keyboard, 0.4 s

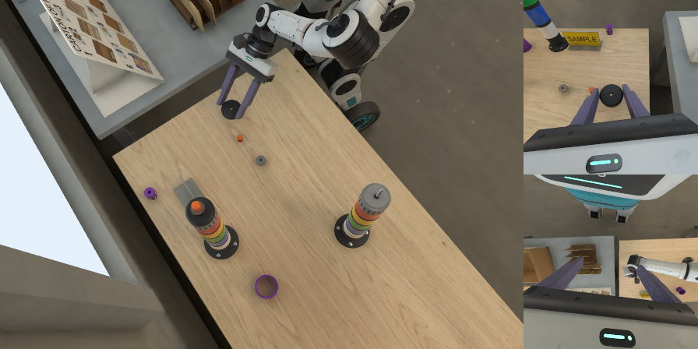R -18 649 840, 0 100 0, 41 0 -91, 128. L -129 1068 560, -45 71 -55, -77 0 63, 55. Base. Camera 1132, -4 94 33, 100 4 0

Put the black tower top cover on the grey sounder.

L> d44 r66 s44 q6 x4
